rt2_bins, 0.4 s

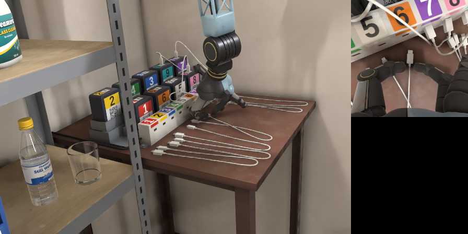R 627 -261 12, 31 -32 -90, -54 -83 10, 17, tips 0 -21 157, 30 125 157, 0 20 160, -30 124 157. Base. Camera 191 822 484, 43 -82 -37, -90 -43 -9

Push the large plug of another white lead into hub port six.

0 126 128 133 128 128 128 219 128 127 128 128 128 128 128 128 128 128 128 128 128 128 128
